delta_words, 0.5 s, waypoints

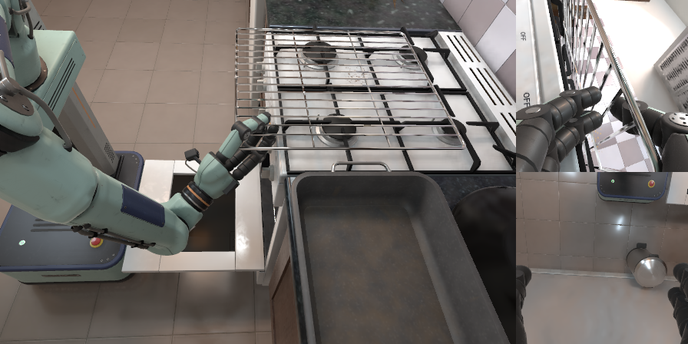R -866 221 80, 0 100 0, 100 0 4, 152, tips 0 -92 177, 15 90 178, -15 90 178. L 36 451 420, 66 -35 66, -24 -94 -25, 7, tips 0 20 177, 15 -10 179, -15 -10 179. Camera 1379, 4 82 56, 100 -5 0

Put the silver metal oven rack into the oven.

R right 0 L left 1 up 13 away 1 tipaway 1 tipright 2 close 7t500470485i500524486m500523488
